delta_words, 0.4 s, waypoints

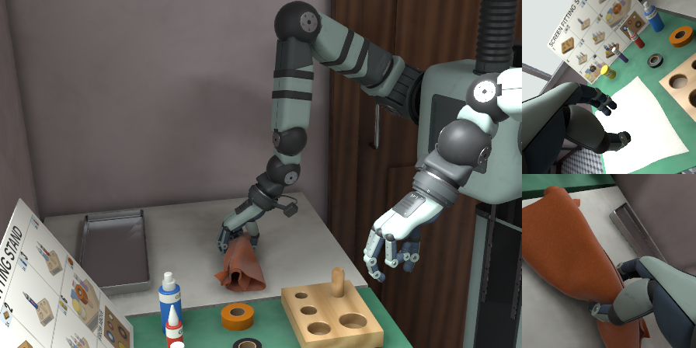R -58 622 1189, 0 100 1, -99 0 -17, 30, tips 13 19 104, 19 62 105, 5 62 105, -8 36 47. L 181 450 805, 1 100 0, 93 0 37, 36, tips 13 -15 104, 20 -64 106, 6 -64 105, -8 -34 55. Base. Camera 639, -1 35 94, 100 2 0

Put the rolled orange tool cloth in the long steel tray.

R left 6 up 44 near 1 tipaway 0 close 14t501513497i500494499m500494498r500499501 L right 0 tipnear 1 tipleft 1t500500500i500499500m500500500r500499499 B500500500
